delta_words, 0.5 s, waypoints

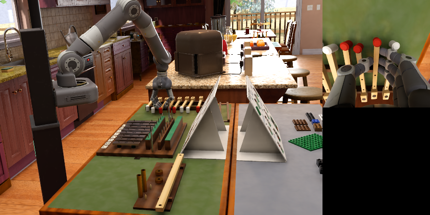R -28 582 2090, -6 100 1, -98 -6 20, 10, tips 0 -19 176, 30 16 178, 0 15 178, -30 15 178. Base. Camera 627, -2 27 96, 100 6 0

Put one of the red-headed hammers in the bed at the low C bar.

R up 23 close 10t500508497i500498499m500495499r500498499 B500500500
